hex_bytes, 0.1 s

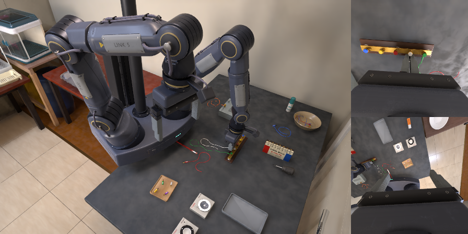R 9 396 410, 0 100 0, -77 0 -64, 110. L 277 852 721, 0 100 0, -59 0 -81, 2. Base. Camera 882, 1 67 74, 100 -1 0

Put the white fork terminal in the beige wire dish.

8008008008008008000007C67FC7EC8068067F5FF2800800800
